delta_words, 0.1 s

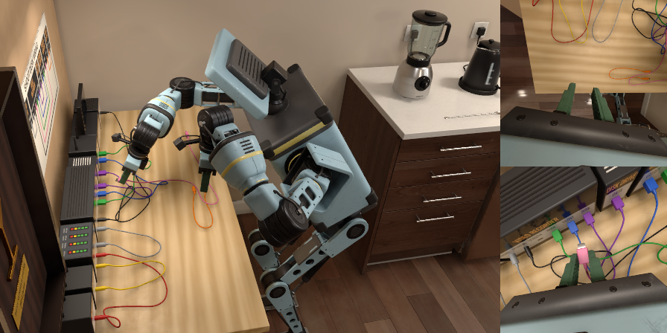R -389 1080 1369, -45 89 2, 4 0 100, 19. L -86 863 1084, -14 99 0, 0 0 100, 31. Base. Camera 1184, 3 59 80, 100 -5 0

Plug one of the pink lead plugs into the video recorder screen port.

R left 17 down 4 near 54 tipnear 1 ccw 9 close 9 L right 0
